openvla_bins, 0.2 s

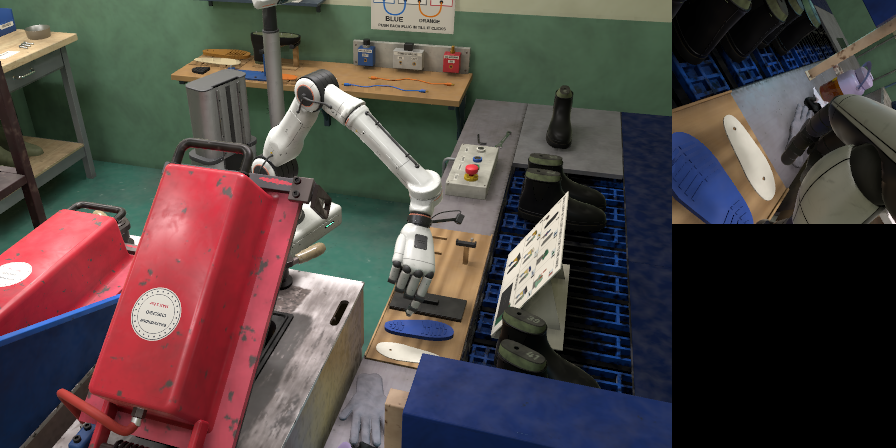R 191 196 1785, -25 84 47, 1 49 -87, 48, tips 21 19 177, 22 114 178, 9 61 105, -14 57 94, -31 55 85. Base. Camera 1947, -3 -85 -52

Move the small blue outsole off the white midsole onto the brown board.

142 143 140 129 153 120 89 128 128 128 128 128 128 128 128 128 128 128 128 128 128 128 128 128 128
